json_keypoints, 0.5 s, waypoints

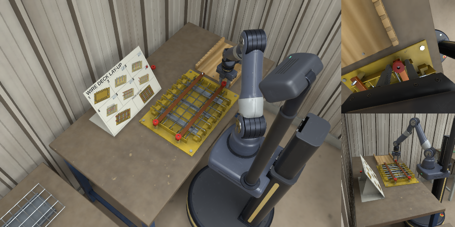R 352 -305 912, 0 0 -100, -99 12 0, 39. Base. Camera -95 801 2220, 35 -46 -81, -80 -61 0
{"arm": {"points": [352.3, -304.9, 1031.9, 381.3, -308.2, 911.9, 323.1, -301.1, 911.9]}, "base": [0.0, 0.0, 0.000]}

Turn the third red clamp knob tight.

{"arm": {"points": [353.1, -303.9, 1031.7, 367.7, -278.5, 911.7, 338.1, -329.2, 911.7]}, "base": [0.0, 0.6, 0.000]}
